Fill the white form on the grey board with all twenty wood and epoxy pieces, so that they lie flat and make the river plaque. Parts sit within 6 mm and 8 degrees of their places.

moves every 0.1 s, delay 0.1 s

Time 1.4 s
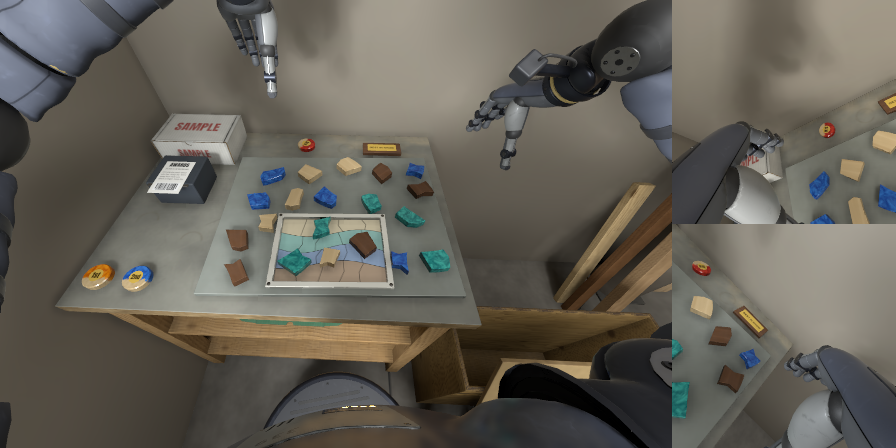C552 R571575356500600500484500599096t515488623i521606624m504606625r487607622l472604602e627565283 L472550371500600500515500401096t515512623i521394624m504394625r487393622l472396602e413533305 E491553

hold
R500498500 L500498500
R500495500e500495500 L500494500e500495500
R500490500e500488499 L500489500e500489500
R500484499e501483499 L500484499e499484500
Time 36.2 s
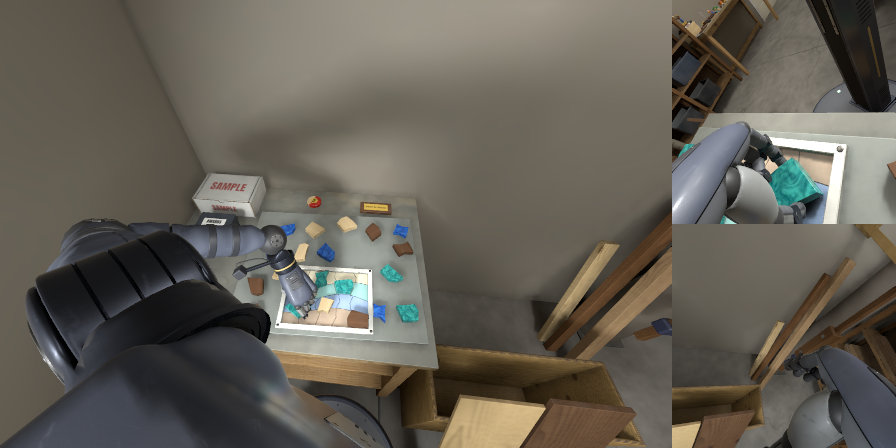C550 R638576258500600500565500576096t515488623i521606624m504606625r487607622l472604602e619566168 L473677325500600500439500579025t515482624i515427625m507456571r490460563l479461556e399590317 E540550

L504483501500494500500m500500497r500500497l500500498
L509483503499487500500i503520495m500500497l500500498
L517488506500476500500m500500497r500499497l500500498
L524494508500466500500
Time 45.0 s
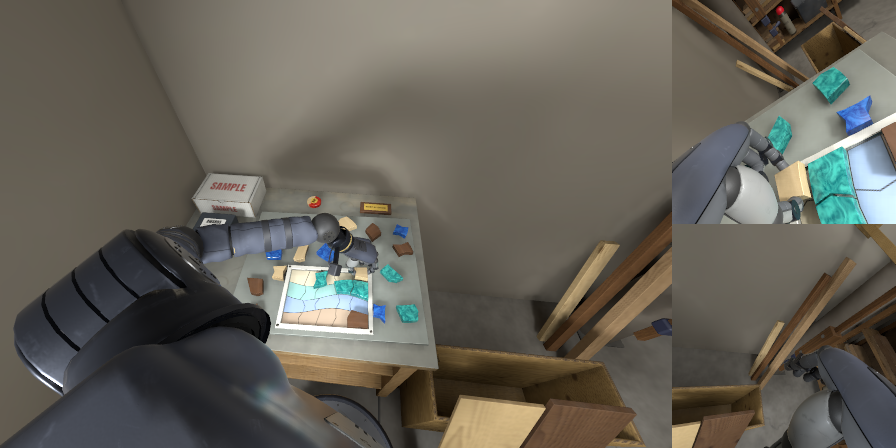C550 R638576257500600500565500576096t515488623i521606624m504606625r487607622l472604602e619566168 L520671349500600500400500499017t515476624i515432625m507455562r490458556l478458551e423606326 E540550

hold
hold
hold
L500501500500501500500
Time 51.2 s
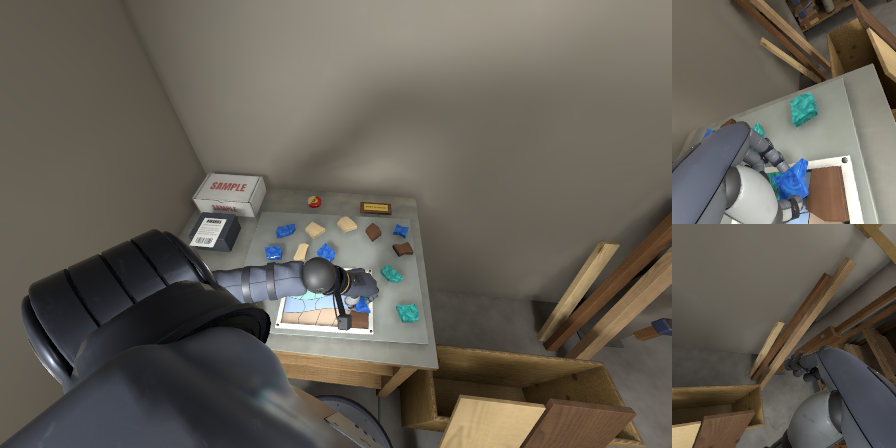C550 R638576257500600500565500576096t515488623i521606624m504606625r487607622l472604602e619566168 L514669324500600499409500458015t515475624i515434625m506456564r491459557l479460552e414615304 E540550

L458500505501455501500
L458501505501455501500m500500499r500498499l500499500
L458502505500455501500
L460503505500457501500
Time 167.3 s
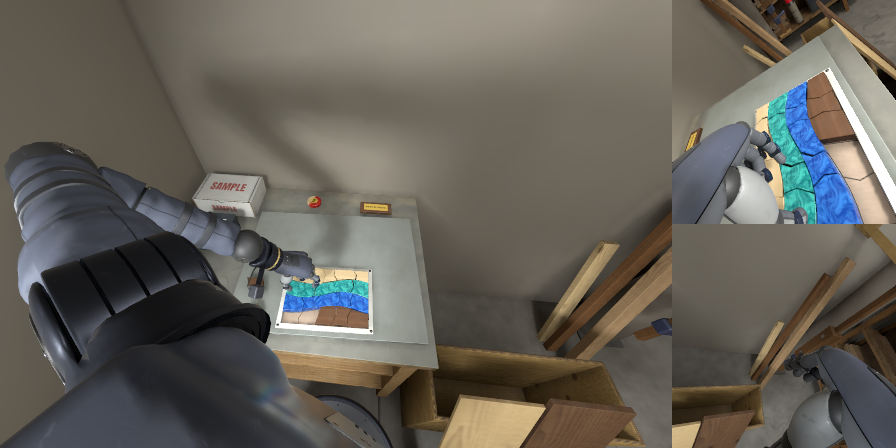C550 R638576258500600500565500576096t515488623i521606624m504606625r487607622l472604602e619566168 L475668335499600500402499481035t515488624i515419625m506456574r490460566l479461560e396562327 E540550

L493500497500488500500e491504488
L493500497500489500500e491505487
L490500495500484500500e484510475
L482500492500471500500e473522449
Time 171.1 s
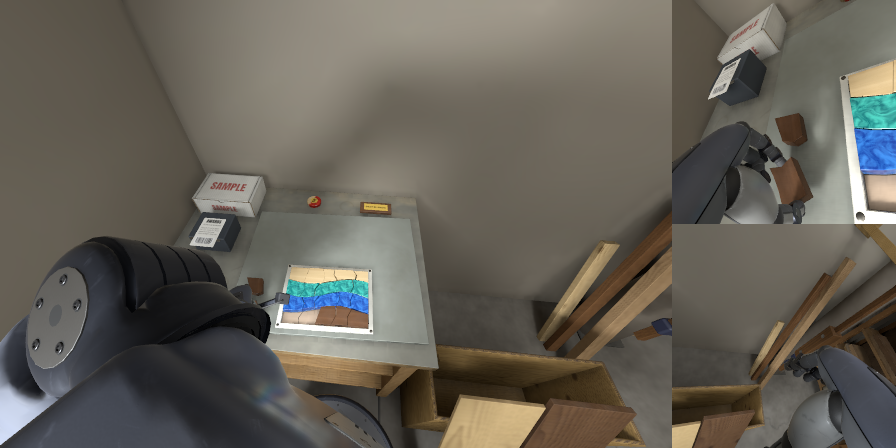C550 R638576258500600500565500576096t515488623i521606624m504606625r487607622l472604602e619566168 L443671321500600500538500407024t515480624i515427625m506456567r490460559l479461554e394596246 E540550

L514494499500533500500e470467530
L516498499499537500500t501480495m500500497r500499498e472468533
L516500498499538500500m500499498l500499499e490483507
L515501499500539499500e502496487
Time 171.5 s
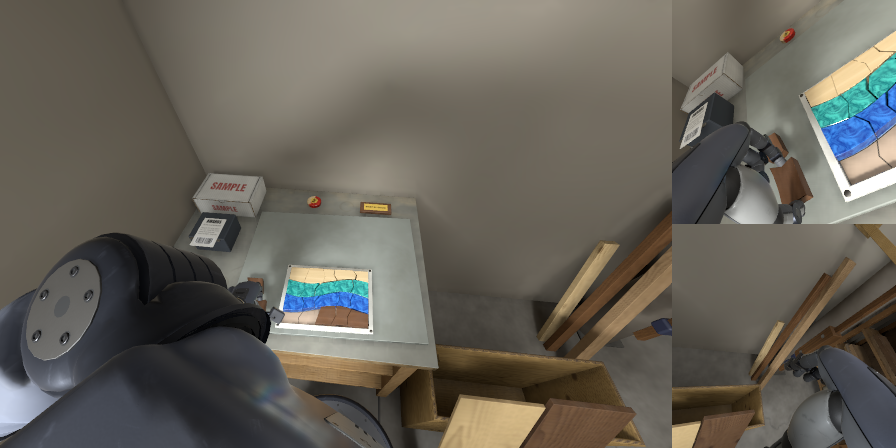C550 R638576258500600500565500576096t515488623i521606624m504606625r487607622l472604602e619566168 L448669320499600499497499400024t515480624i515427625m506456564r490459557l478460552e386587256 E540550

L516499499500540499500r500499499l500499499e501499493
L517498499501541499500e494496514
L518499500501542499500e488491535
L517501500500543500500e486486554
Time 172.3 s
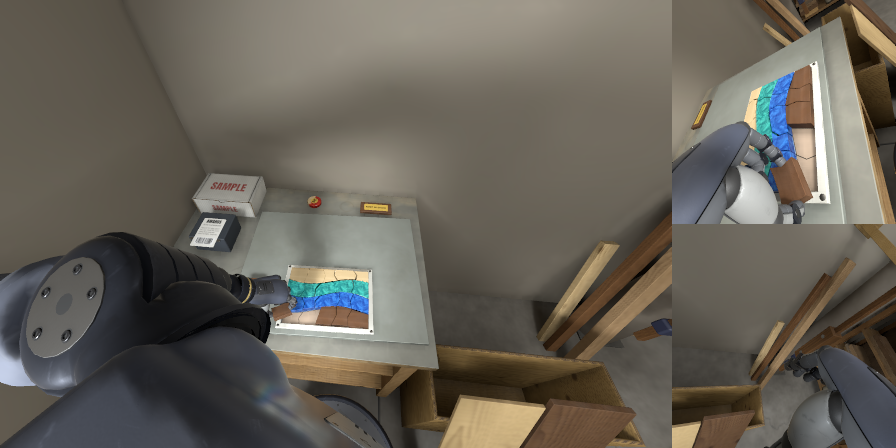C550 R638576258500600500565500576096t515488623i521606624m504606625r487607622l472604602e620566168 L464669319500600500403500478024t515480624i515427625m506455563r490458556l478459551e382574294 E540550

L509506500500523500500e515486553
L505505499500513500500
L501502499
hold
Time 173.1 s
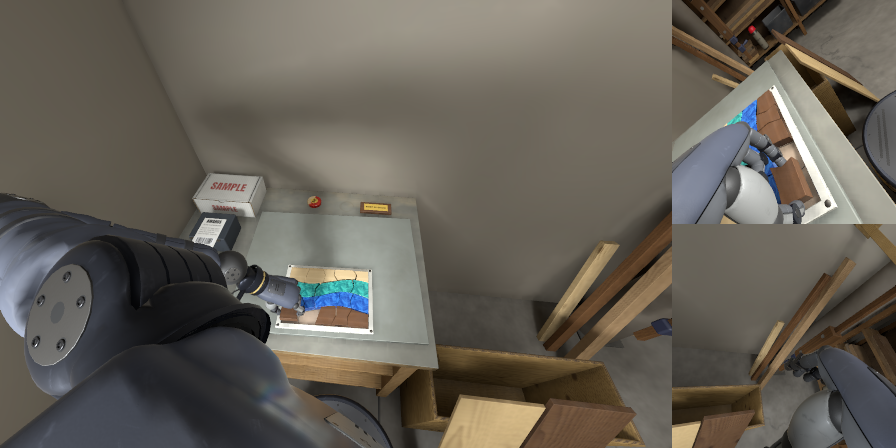C550 R638576258500600500565500576096t515488623i521606624m504606625r487607622l472604602e619566168 L467671319499600500400499507024t515480624i515427625m506455563r490458556l478458551e387570310 E540550

L500503499
L499504499
L499505500
L500505501
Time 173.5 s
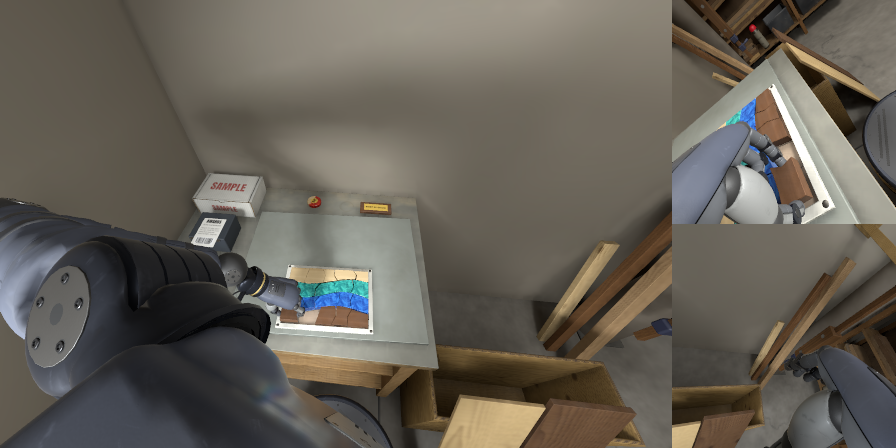C550 R638576258500600500565500576096t515488623i521606624m504606625r487607622l472604602e619566168 L467673318499600500400499507024t515480624i515427625m506455563r490458556l478458551e387572309 E540550

L500505501
L501505500
L500505499
L499505500
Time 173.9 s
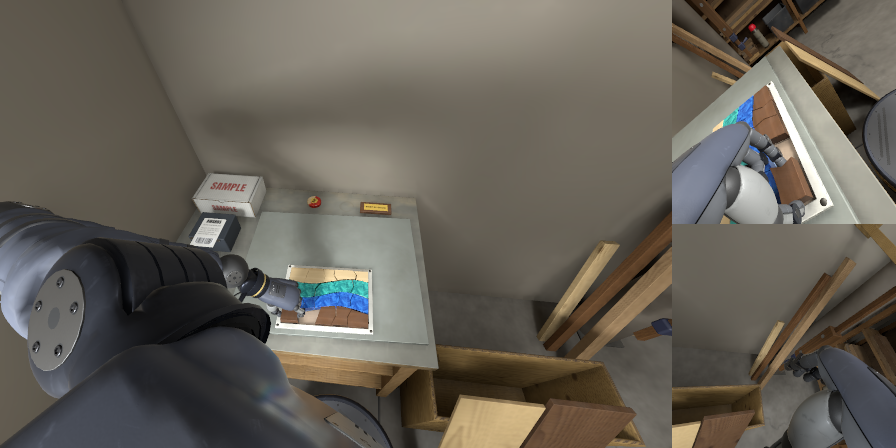C550 R638576258500600500565500576096t515488623i521606624m504606625r487607622l472604602e619566168 L467675318499600500400499507024t515480624i515427625m506455563r490458556l478458551e387574308 E540550

L499504500
hold
hold
L500500500500501500500
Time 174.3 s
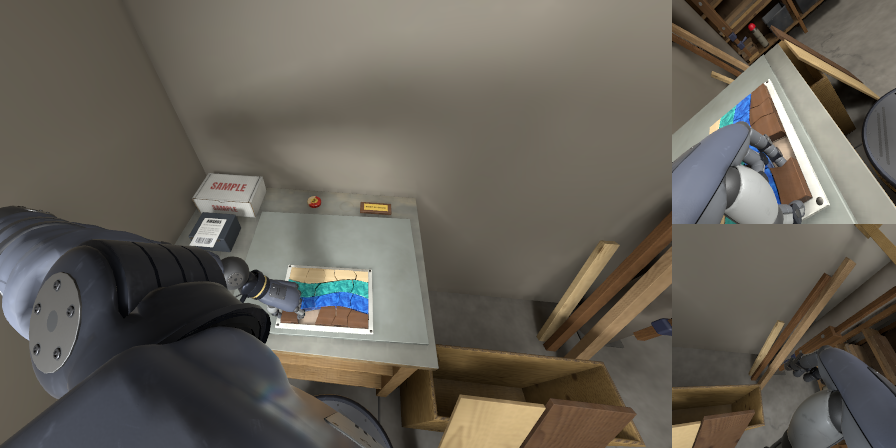C550 R638576258500600500565500576096t515488623i521606624m504606625r487607622l472604602e619566168 L467677319499600500400499507024t515480624i515427625m506455563r490458556l478458551e387575308 E540550

hold
hold
hold
L499500499500499500500
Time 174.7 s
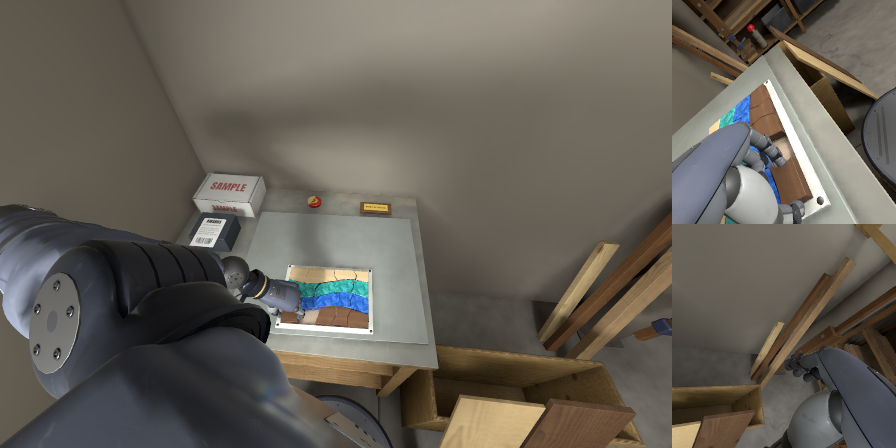C550 R638576258500600500565500576096t515488623i521606624m504606625r487607622l472604602e619566168 L467677319499600500400499507024t515480624i515427625m506455563r490458556l478458551e387575309 E540550

L499500499500498500500t500485497i502516497
Lt500495499i501505499
Lt501501500i500499500
Lt501502500i500498500
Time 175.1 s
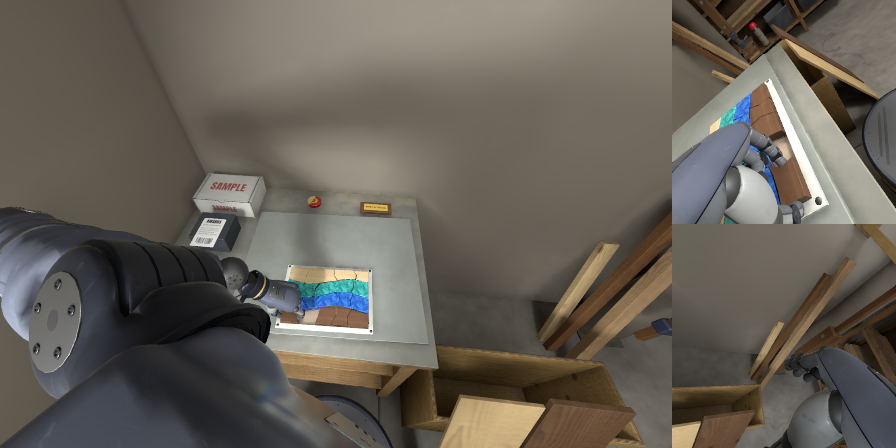C550 R638576258500600500565500576096t515488623i521606624m504606625r487607622l472604602e619566168 L467677319499600500400499506026t514481624i515425625m506455563r490458556l478458551e387575308 E540550

Lt501503500i500497500
hold
Lt500502500i500499500
Lm500501502r500501502l500501501
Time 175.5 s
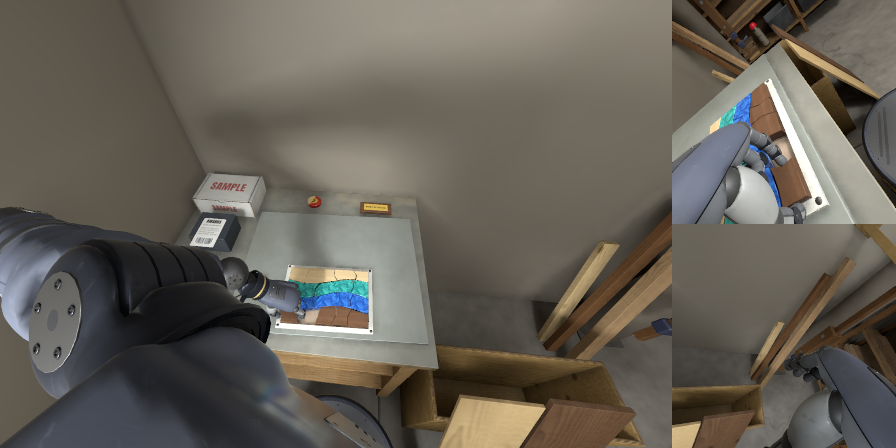C550 R638576258500600500565500576096t515488623i521606624m504606625r487607622l472604602e619566168 L467677319499600500400499506030t515484624i515422625m506455563r490458556l478459551e387575308 E540550

L500498500m500501506r500501504l500501504
L500492500i500499500m500502507l500501503
L500486501500499500500t500504500i500496500m500500506r500501506l501501505
L497483503500494500500t500505500i500495500m500500505e493491489
L492482507500487500500r500501505l500499503e484503458
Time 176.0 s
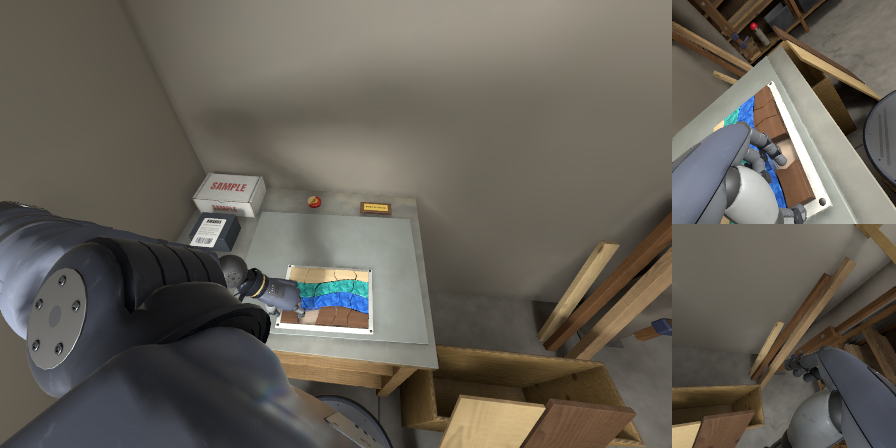C550 R638576258500600500565500576096t515488623i521606624m504606625r487607622l472604602e619566168 L467673319499600500400499505031t515485624i515421625m506457570r490459561l478460555e386572308 E540550

L483487513500476500500m500500502r500500502l500500502e483516433
L475493519500467500500r500500502e491524425
L472497522500461500500m500500501l501501502
L472500524500458500500
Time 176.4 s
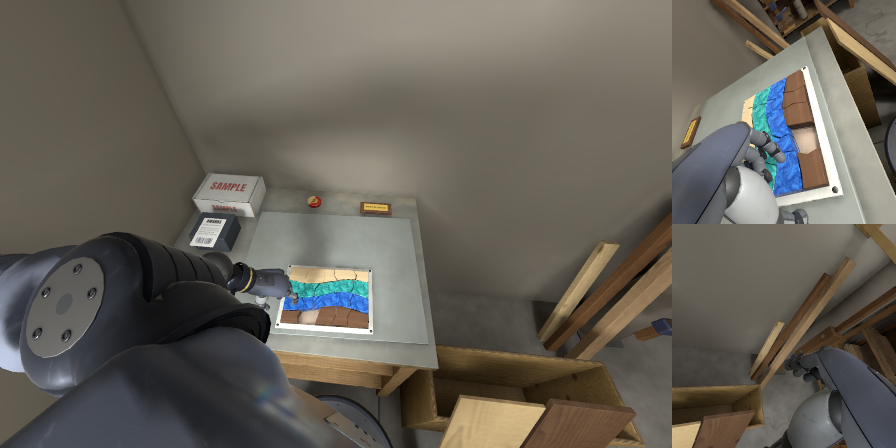C550 R639576258500600500565500576096t515488623i521606624m504606625r487607622l472604602e620566168 L459668326500600499406500465037t515489624i515417625m506457574r490460566l478460559e381580276 E540550

L472501524500457501500
L472501524500458501500
L473501523501460500500
L476503521501463500500
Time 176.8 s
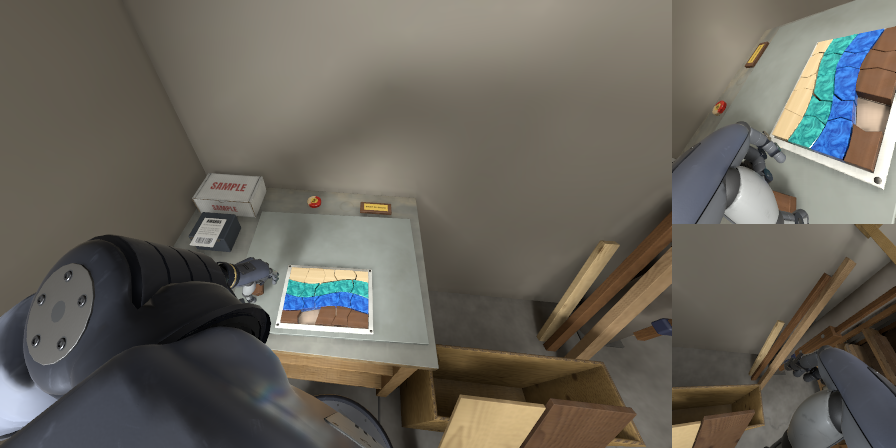C550 R638576258500600500565500576096t515488623i521606624m504606625r487607622l472604602e619566168 L446668336500600499445499416037t515489624i515417625m506457574r490460566l479461560e394599250 E540550

L483504516500471501500
L490505512500481501500
L496503507501491500500
L499501503
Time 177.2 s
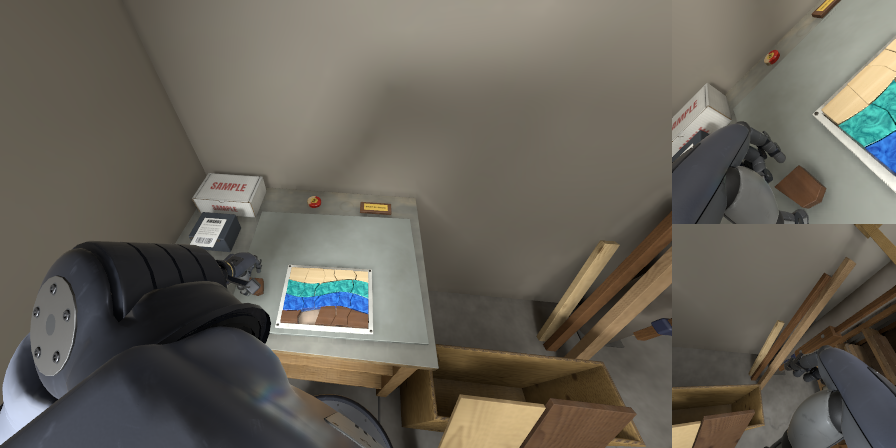C550 R638576258500600500565500576096t515488623i521606624m504606625r487607622l472604602e619566168 L439669342500600499480499402037t515489624i515417625m506457574r490460566l479461560e406610244 E540550

hold
hold
hold
hold
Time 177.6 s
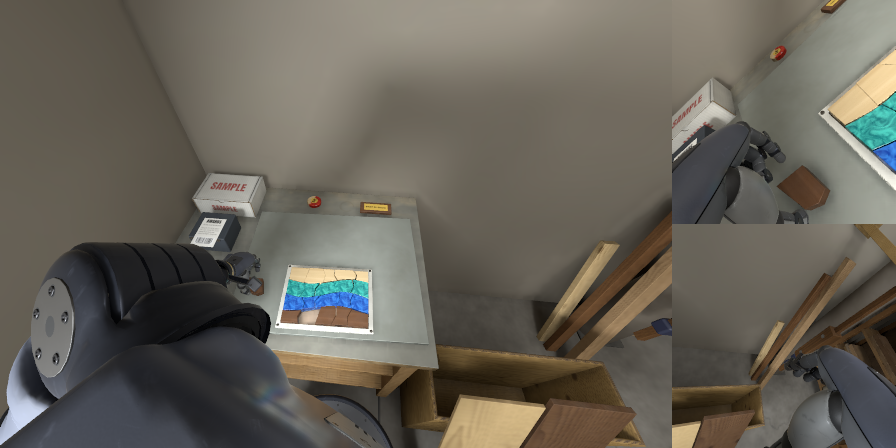C550 R638576258500600500565500576096t515488623i521606624m504606625r487607622l472604602e619566168 L439669342500600500480500402037t515489624i515417625m506457574r490460566l479461560e407610244 E540550

hold
L501499501
hold
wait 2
L500506499
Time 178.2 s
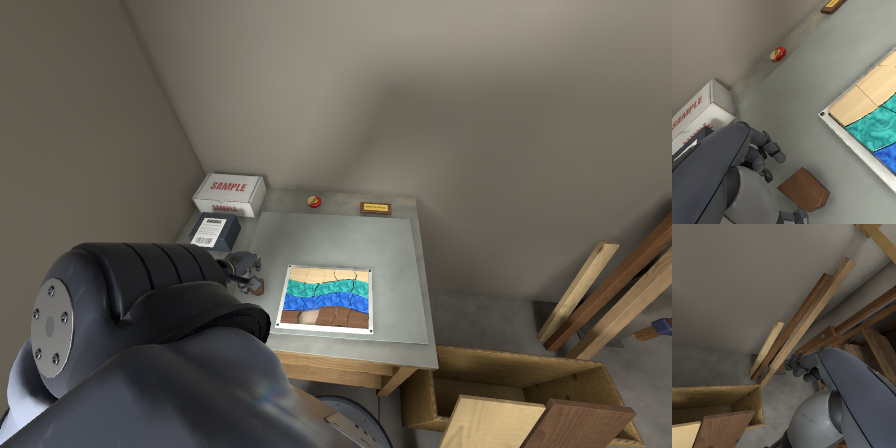C550 R638576258500600500565500576096t515488623i521606624m504606625r487607622l472604602e619566168 L440669342500600500480500402037t515489624i515417625m506457574r490460566l479461560e407610244 E540550

L500513499500499500500
L500516499e502503502
L500514500t500499500i500501500e500501503
L499511500t500493500i500506500m500500499r500500499l500500499e501501502
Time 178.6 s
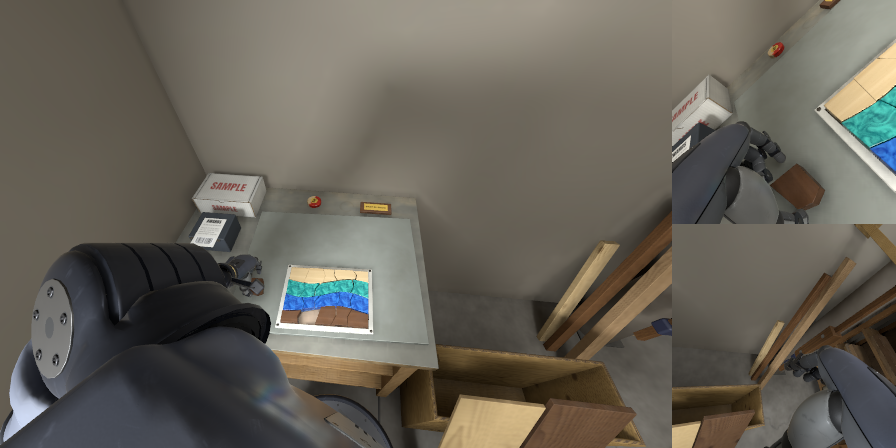C550 R638576258500600500565500576096t515488623i521606624m504606625r487607622l472604602e619566168 L440673342501600500481500402037t515489624i515417625m506457574r490460566l479461560e408611245 E540550

L500507500t500496500i500504500m500499500r499500500l500501500e502502501
Lt500496500i500505500l500501500e501501501
L500501500t500497500i500505500m500500501l500500501
Lt500497500l500499500
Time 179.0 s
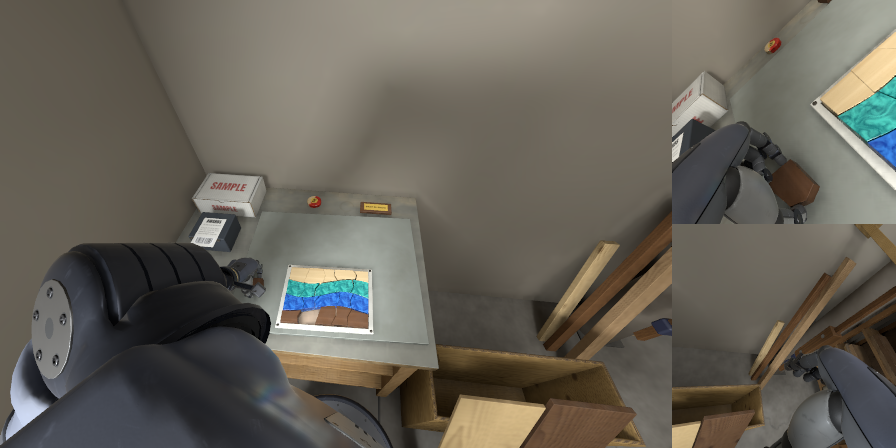C550 R638576258500600500565500576096t515488623i521606624m504606625r487607622l472604602e619566168 L440677342500600500481500402030t515485624i515423625m506456574r490460566l479462560e408611245 E540550

L500500500t500500501i500501500
Lt501492499i501508499m500500498r500500499l500500499
Lt502484497i502515497m500500497r501500497l501500497
Lt501480496i502519496m500500497
L500499500m500500497r500500497l501499497
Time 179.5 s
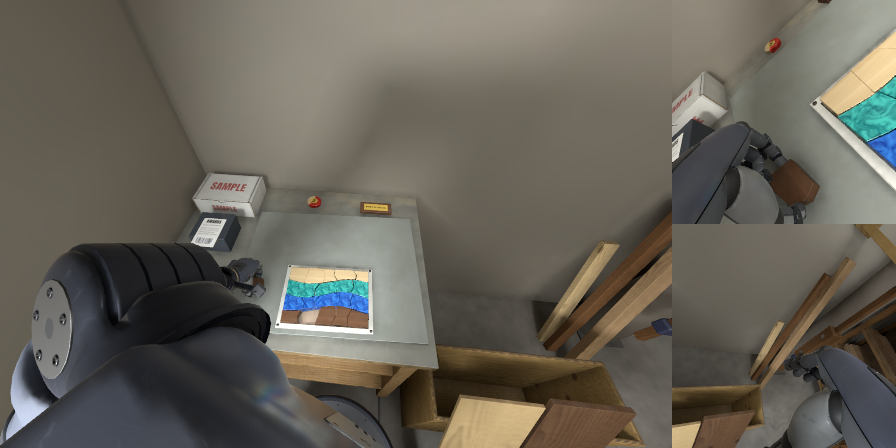C550 R638576258500600500565500576096t515488623i521606624m504606625r487607622l472604602e619566168 L440677342500600500481500402026t515482624i515425625m506457572r490460564l479461557e408611245 E540550

L500493500t501480496i502521495m500500497r500500497l501500498
L501486499500501500500m500500497r500500497l500500498
L505483497500506500500m500500497r500500497l500500498
L511483494500514500500
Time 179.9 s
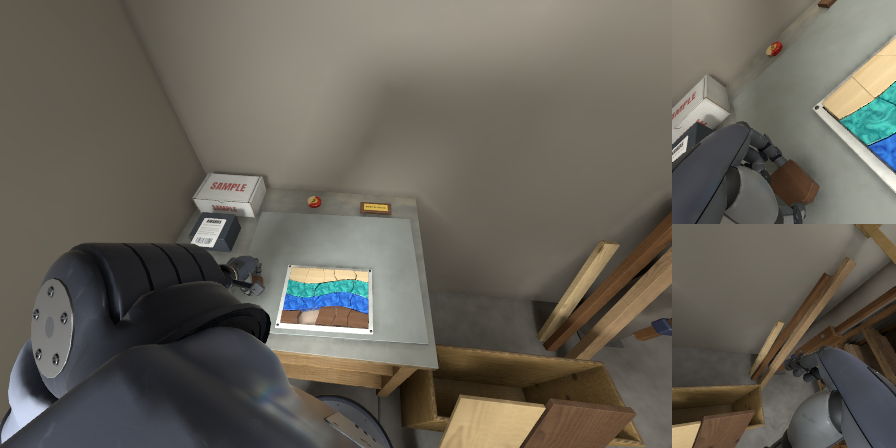C550 R638576258500600500565500576096t515488623i521606624m504606625r487607622l472604602e619566168 L440672342500600500478500403026t515482624i515426625m506456568r490460560l479460555e405609245 E540550

L520488489499525500500i503520496m500500497r500499497l500499498
L527494485500534500500
L531498483500540500500m500500497l500499498
L534500482500543500500m500499498r499499498
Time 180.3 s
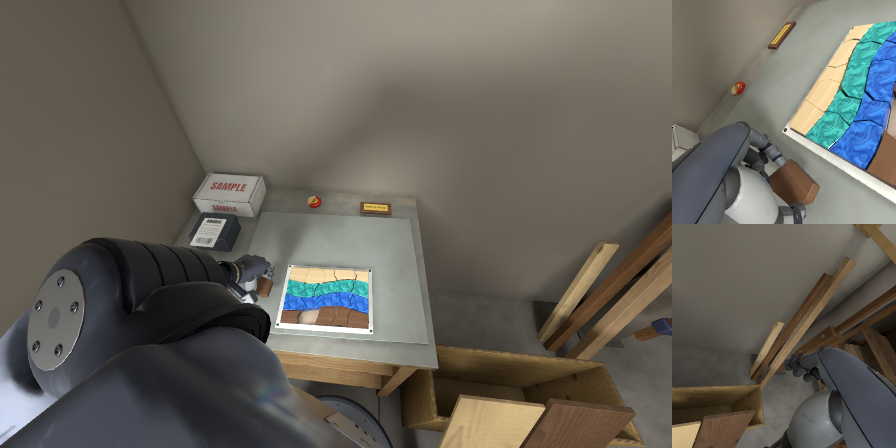C550 R638576258500600500565500576096t515488623i521606624m504606625r487607622l472604602e619566168 L451668336499600500436500423026t515482624i515426625m506456565r491459558l479459552e389595258 E540550

L535501481499544500500e473461574
L535501481499544499500e487470575
L536500481500544499500m500499499r500498499l500499499e500474581
L536500481500544499500e511477584
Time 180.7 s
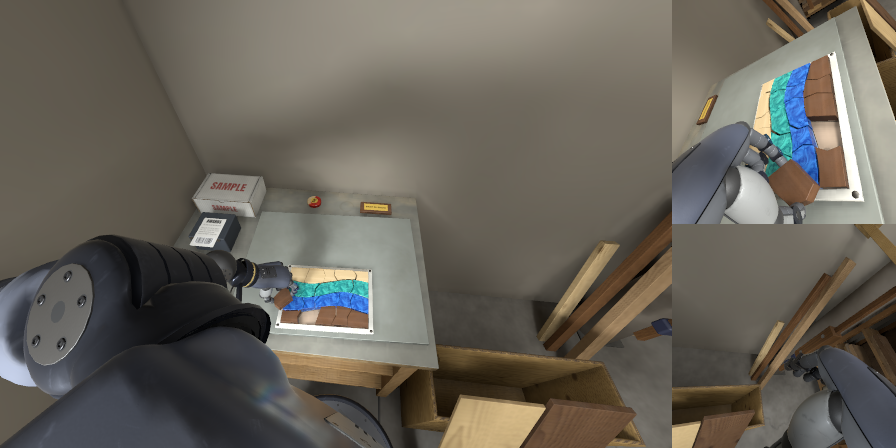C550 R638576257500600500565500576096t515488623i521606624m504606625r487607622l472604602e619566168 L464669328499600500404499470027t515482624i515426625m506455563r490459556l478459551e383584281 E540550

L533502483499542500500e520489572
L528503486500538500500e522513540
L522504489500530499500e518525515
L516505491499520499500
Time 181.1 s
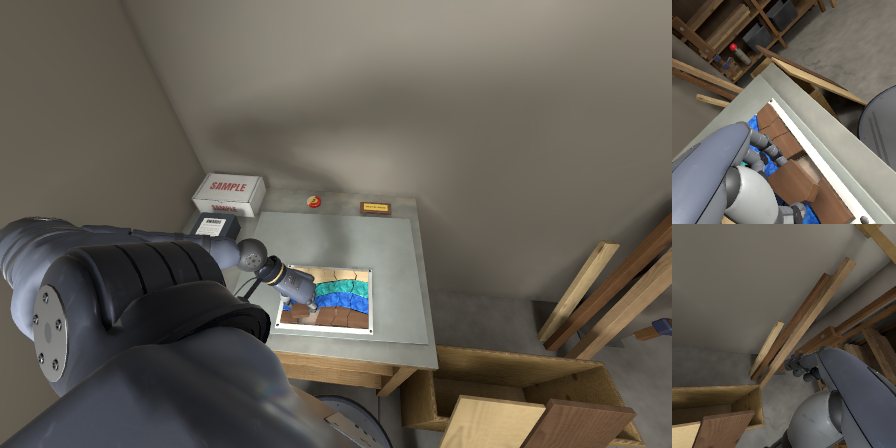C550 R638576257500600500565500576096t515488623i521606624m504606625r487607622l472604602e619566168 L477670320499600500404499529027t515482624i516426625m506455563r490457556l478458551e389581308 E540550

L509503495500510499500
hold
hold
hold
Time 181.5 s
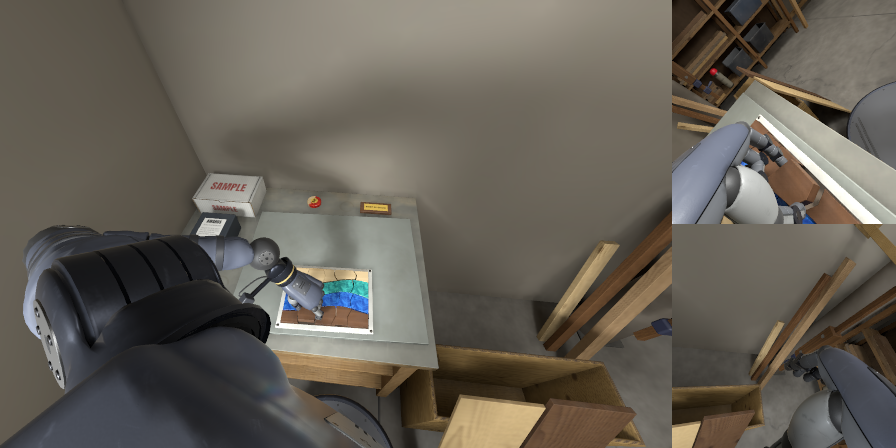C550 R638576258500600500565500576096t515488623i521606624m504606625r487607622l472604602e619566168 L481671319500600500409500541027t515482624i516426625m506455563r490457556l478458551e393587310 E540550

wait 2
L499500500
hold
L499500500
hold
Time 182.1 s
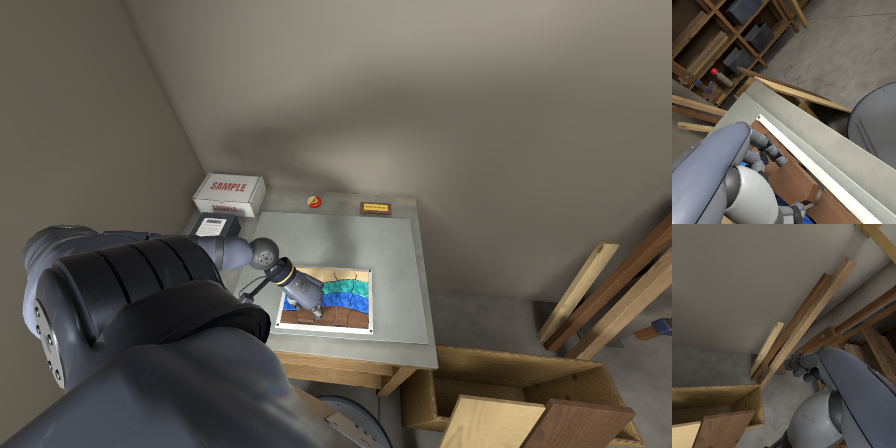C550 R638576258500600500565500576096t515488623i521606624m504606625r487607622l472604602e619566168 L480671319500600500409500541027t515482624i516426625m506455563r490457556l478458551e393587310 E540550

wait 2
L500501499
L500502499500502500500
L500504500t503479496
L500504500
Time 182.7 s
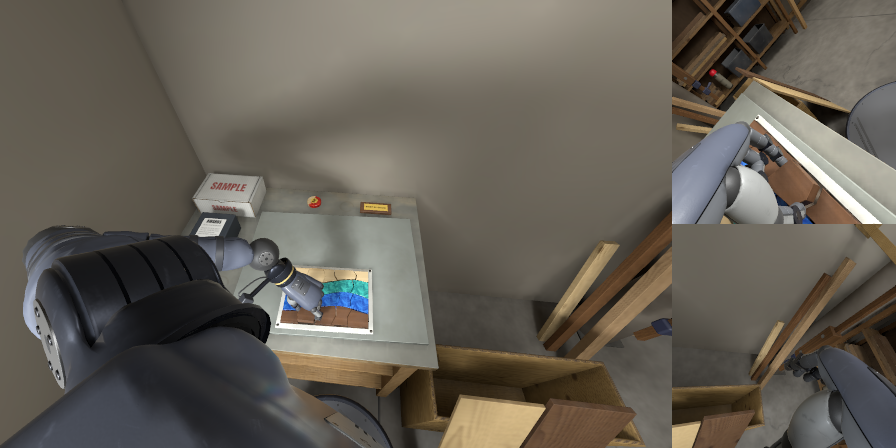C550 R638576258500600500565500576096t515488623i521606624m504606625r487607622l472604602e619566168 L480672319500600500410500543027t515482624i516426625m506455563r490457556l478458551e393587310 E540550

L500505500
L500505500
L501503500
L501501500
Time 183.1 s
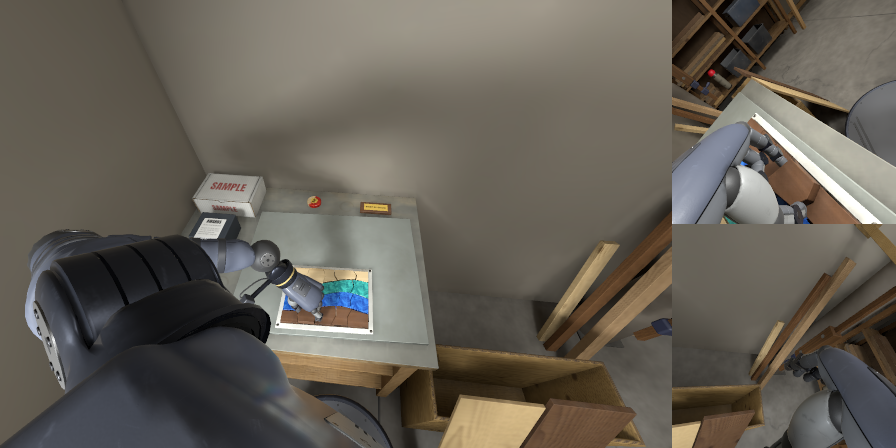C550 R638576258500600500565500576096t515488623i521606624m504606625r487607622l472604602e619566168 L481674319500600500410500543027t516482624i516426625m506455563r490457556l478458551e394589309 E540550

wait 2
Lt501489498i501510498
Lt500499500i500500501
Lt500501500i500499500
Lt500502500i500497500
Lt500503500i500496500
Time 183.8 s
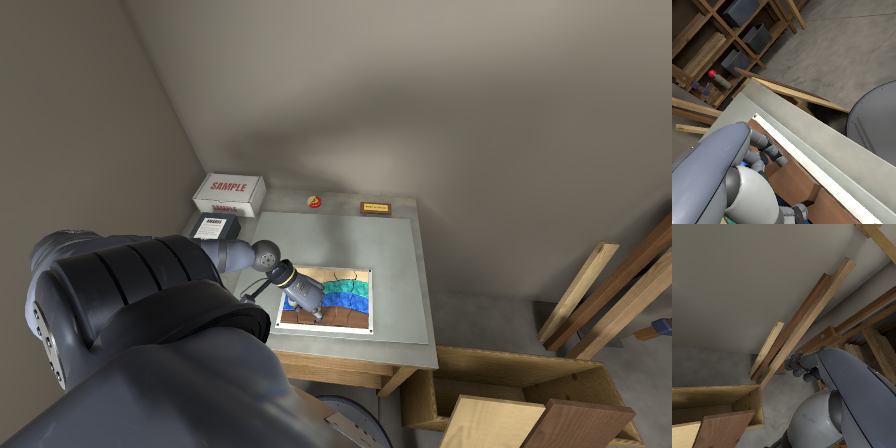C550 R638576258500600500565500576096t515488623i521606624m504606625r487607622l472604602e619566168 L481674319500600500410500543031t516485624i515424625m506455563r490457556l478458551e394589309 E540550

Li500497500
Li500496500
hold
L500497500i500497500
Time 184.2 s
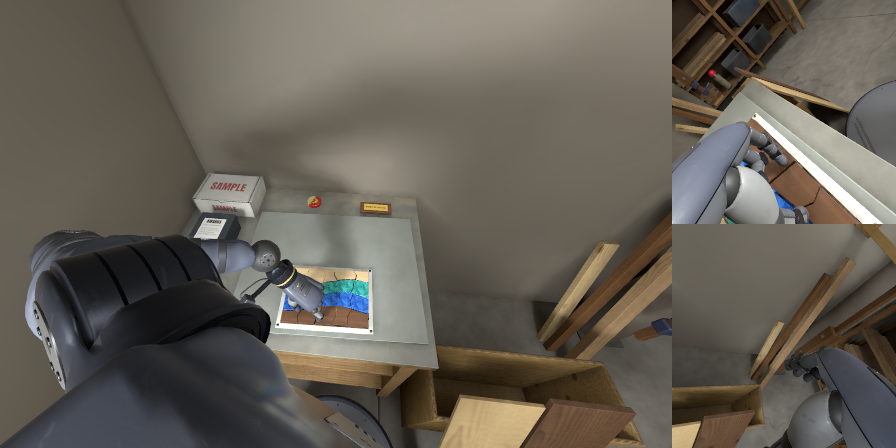C550 R638576258500600500565500576096t515488623i521606624m504606625r487607622l472604602e619566168 L481674319500600500410500543034t516487624i515422625m506455563r490457556l478458551e394589309 E540550

L500490500
L498481503500496501500t500507500i500491500m500501504r500502504l500502503
L495475508500490501500t500509500i500491500m500502507
L493478517500482500500t499507500m500502507r500502507l501502506
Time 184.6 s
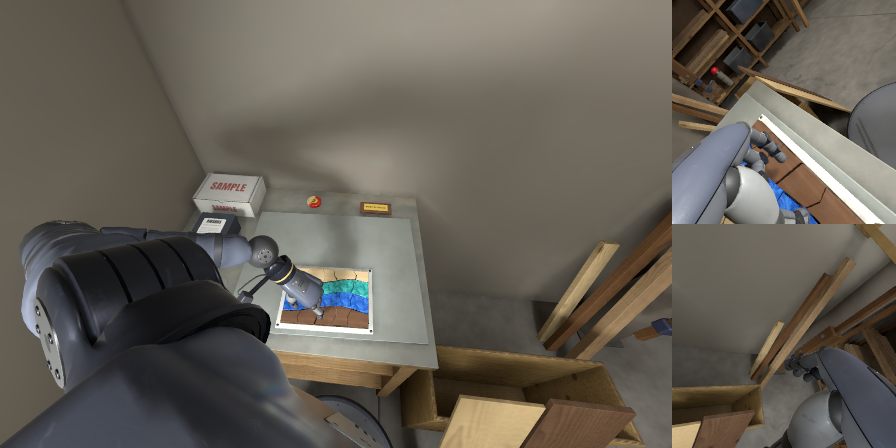C550 R638576258500600500565500576096t515488623i521606624m504606625r487607622l472604602e619566168 L479667321499600500407499536043t516493625i515413626m506456567r490459559l478460553e392582312 E540550

L489486525500473499500m500500506l501500504e488481490
L486489532500466500500m500500505r500500504l500500502e486495475
L484485536500462500500r500500502l500500502e486507462
L484480536500461500500r500500502e489517455
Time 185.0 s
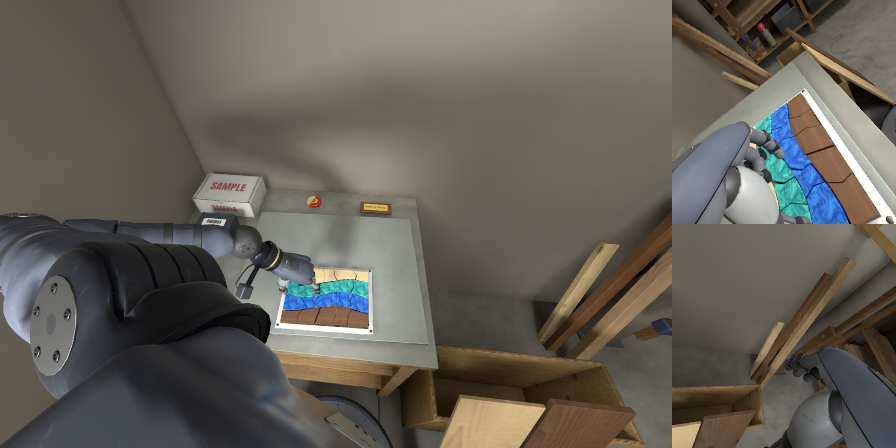C550 R638576257500600500565500576096t515488623i521606624m504606625r487607622l472604602e619566168 L474660334500600499401500490047t515496624i515411625m506457574r490460564l478460557e386578303 E540550

L483479535500462500500r500500502
L486482530501468501500l500500501
L491487521501478501500
L495492513500487500500
